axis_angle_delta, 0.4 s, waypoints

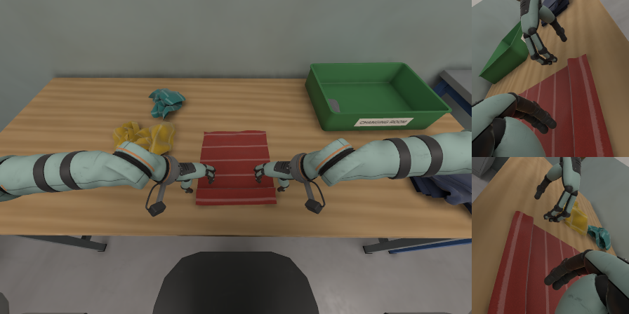R 357 -95 77, 1 0 -100, 50 87 0, 49, tips 13 10 105, 18 69 105, 4 74 105. L 353 99 77, 0 0 -100, -53 85 -1, 48, tips 13 -10 104, 17 -68 105, 3 -73 105. Base. Head 0 48. Camera 147 0 534, 55 0 -84, 0 -100 0

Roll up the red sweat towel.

right position: -1.3 1.2 -1.5; rotation: 0.00 0.00 1.00 14.1; gripper: 3.4; thumb: 0.0 0.7 0.0; index: 0.0 -0.7 0.0; middle: 0.0 -1.0 0.0
left position: -1.3 -1.2 -1.5; rotation: 0.01 0.00 -1.00 14.1; gripper: 3.4; thumb: 0.0 -0.7 0.0; index: 0.0 0.7 0.0; middle: 0.0 1.0 0.0
base: 0.0 0.0 0.0
head: -0.1 0.0
